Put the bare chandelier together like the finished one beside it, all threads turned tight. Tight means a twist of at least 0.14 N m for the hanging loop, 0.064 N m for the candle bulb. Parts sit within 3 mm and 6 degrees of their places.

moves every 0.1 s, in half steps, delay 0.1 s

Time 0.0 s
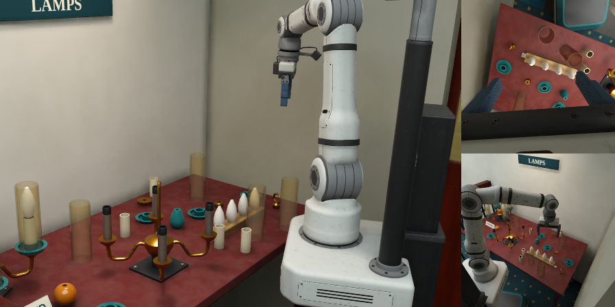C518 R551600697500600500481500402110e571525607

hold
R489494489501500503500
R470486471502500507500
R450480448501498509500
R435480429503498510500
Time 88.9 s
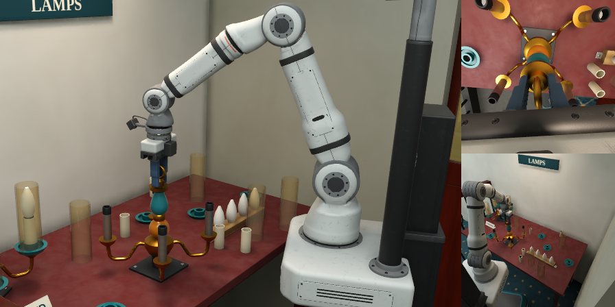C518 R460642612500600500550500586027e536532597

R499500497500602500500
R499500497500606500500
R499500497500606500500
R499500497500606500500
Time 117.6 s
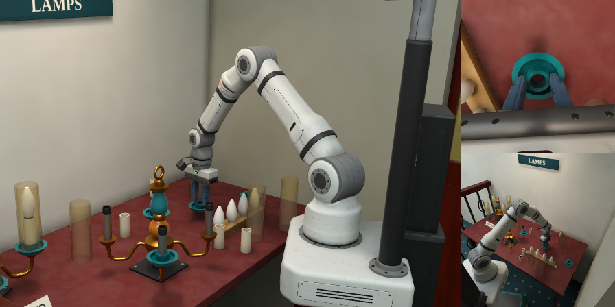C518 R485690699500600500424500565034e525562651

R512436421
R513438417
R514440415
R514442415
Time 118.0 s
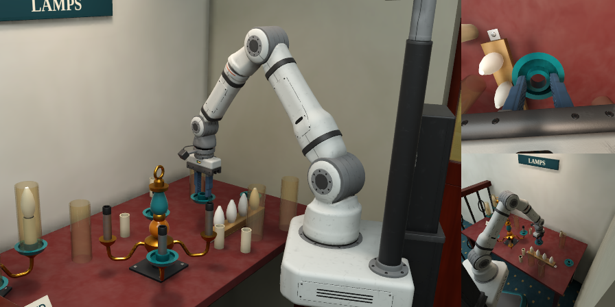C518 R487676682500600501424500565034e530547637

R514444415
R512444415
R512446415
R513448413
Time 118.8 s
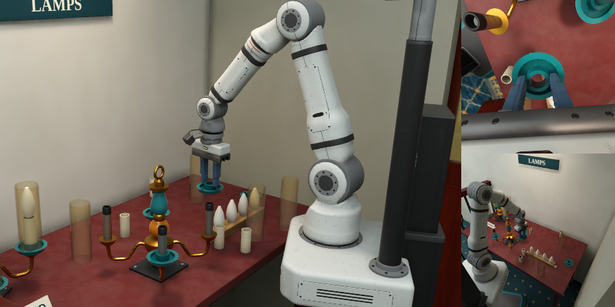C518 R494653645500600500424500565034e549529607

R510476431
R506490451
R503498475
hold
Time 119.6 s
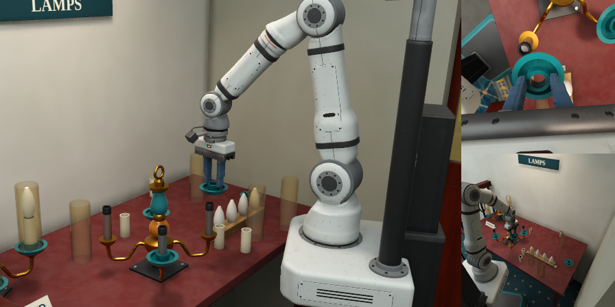C518 R496647629500600500424500565034e558525598

R490506453
R492510454
R495516468
R498520484
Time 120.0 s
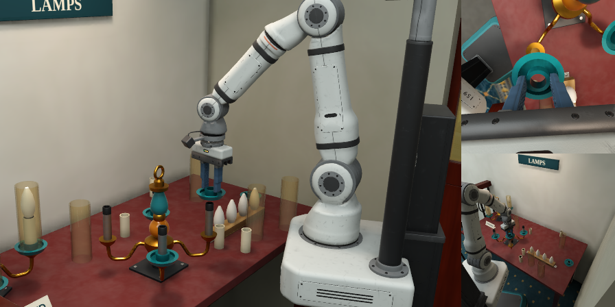C518 R495649619500600500424500565034e557525596

R500520496
R500518500
R500512500
hold
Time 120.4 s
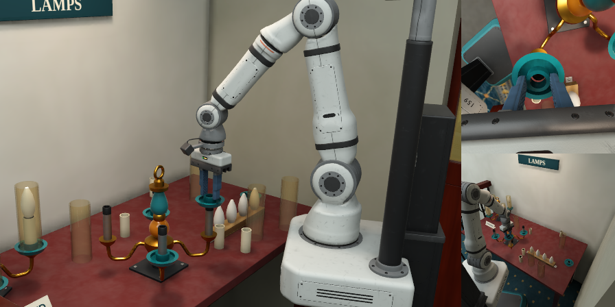C518 R494653618500600500424500565034e554526597

hold
hold
R500522500
R500546500
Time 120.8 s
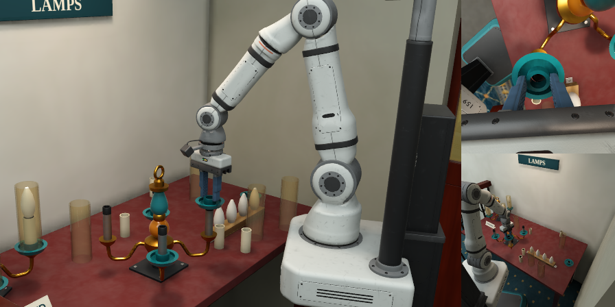C518 R494654618500600500424500565034e554526597

R500560500
R500562500
R500564500
R500560500
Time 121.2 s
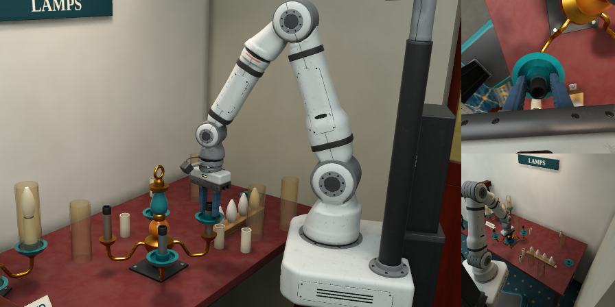C518 R494667618500600500424500565034e543529601

R500546500
R502532501
R503516499
hold
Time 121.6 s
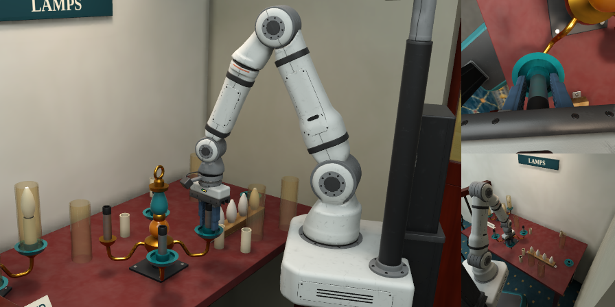C518 R494676618500600500424500565035e534534605

hold
hold
R500502500500500500516
hold
hold
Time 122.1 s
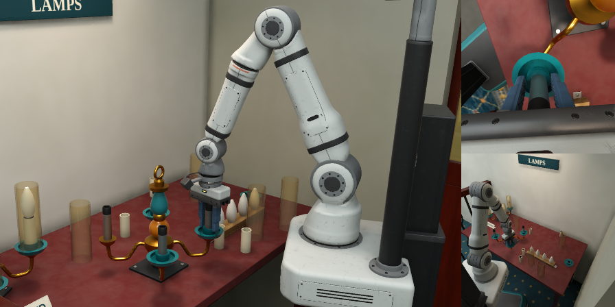C518 R494676618500600500424500565046e533534605

hold
R500484500
R500458500
R503432503
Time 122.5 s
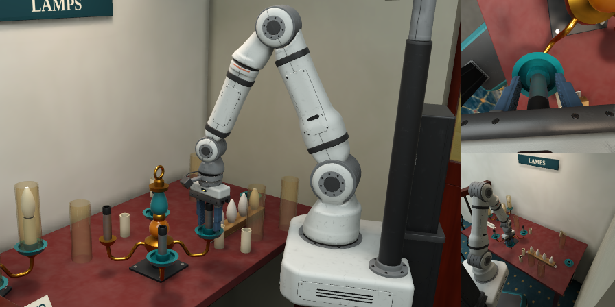C518 R494674618500600500424500565050e534533604

R505412510
R507410531
R515424560
R523446584500500500509
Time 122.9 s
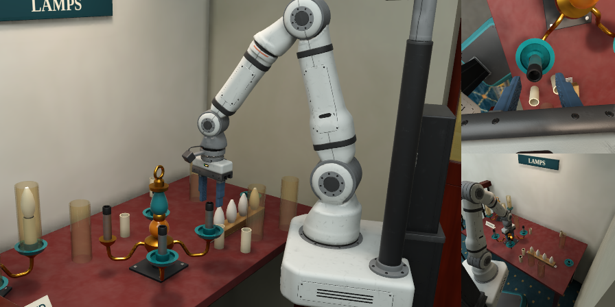C518 R496656623500600500424500565050e550527600

R527466601
R529484606
R530496610
R530504610
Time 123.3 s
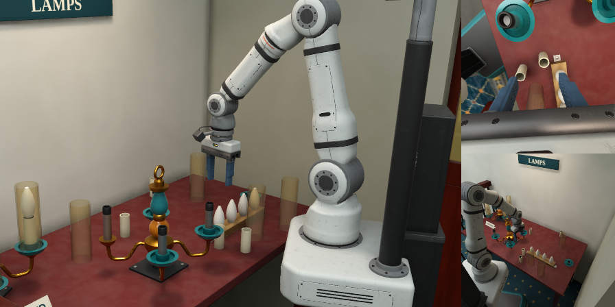C518 R501650644499600499424500565059e556526603

R530510610
R530516609
R530520609
R529522608
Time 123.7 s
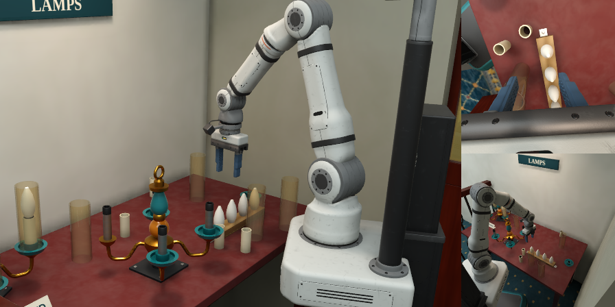C518 R508652670499600499424500565059e552530618

R529526608
R529530608
R529532608
R529534606
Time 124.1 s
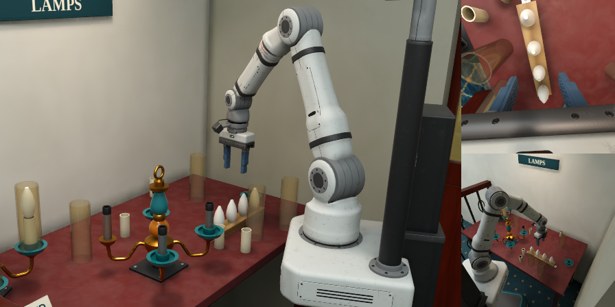C518 R513657690500600499424500565059e550535629

R530538604
R528540603
R526542603
R527546601
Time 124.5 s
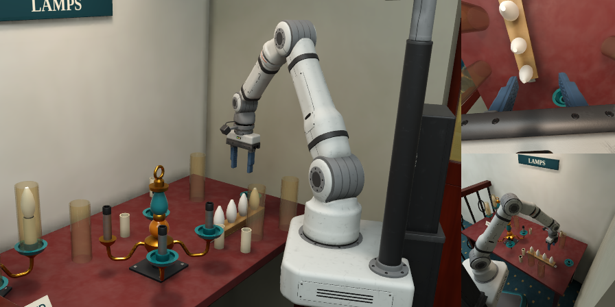C518 R520666715500600500424500565059e549548650

R528548599
R526552598
R525556596
R524564591
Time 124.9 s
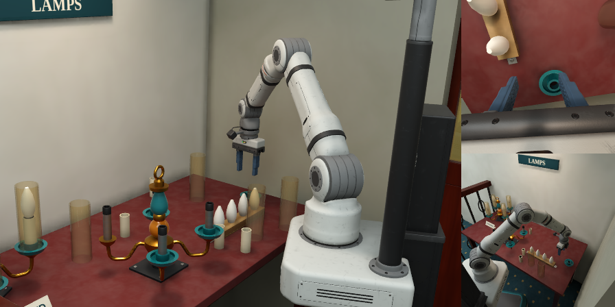C518 R525676736500600500424500565059e550563665

R523570584
R517570567
R512564541
R505546519
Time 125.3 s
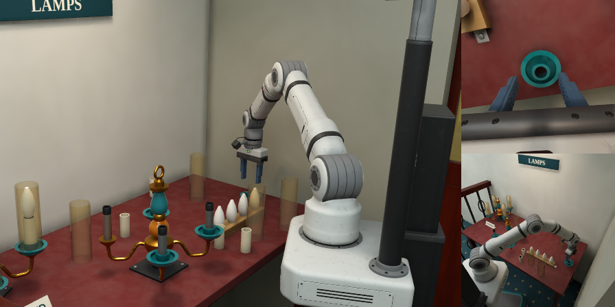C518 R529691750500600499424500565059e551580676

R502522507
hold
hold
R501518498
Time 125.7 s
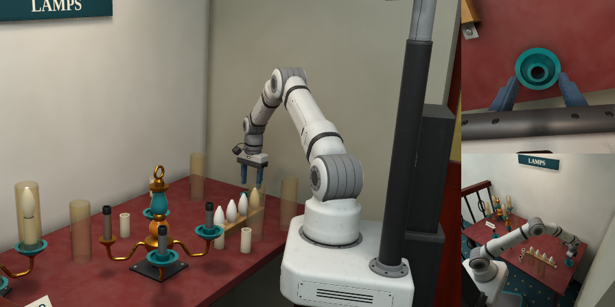C518 R529693751500600500424500565059e550582678

R503538497
R503542499
R502532501
R500518500
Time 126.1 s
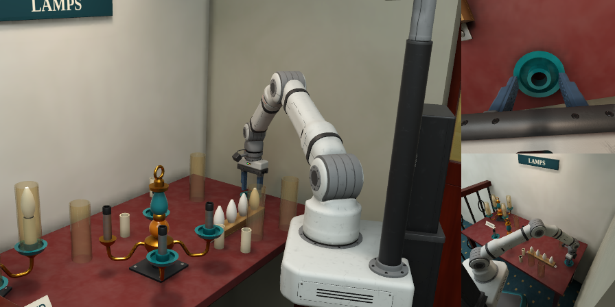C518 R530700751500600500424500565059e550585679

hold
hold
R500498500500500500472
hold
R500500500
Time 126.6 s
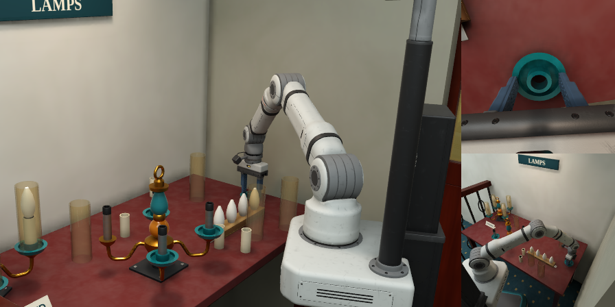C518 R530702751500600500424500565059e550587680

hold
hold
hold
hold
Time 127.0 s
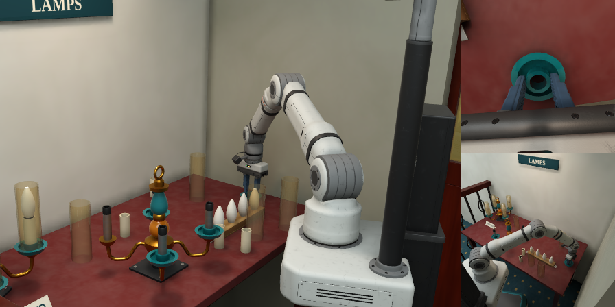C518 R530702751500600500424500565035e550587680

hold
R499474497500500500495
R495448491
R482424476
R467418457
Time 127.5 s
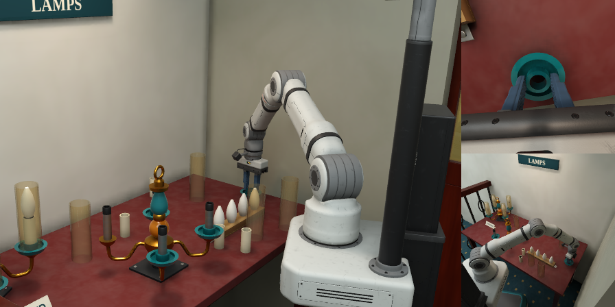C518 R529697750500600500424500565035e550583678

R456420442
R452428432
R448438426
R445444422
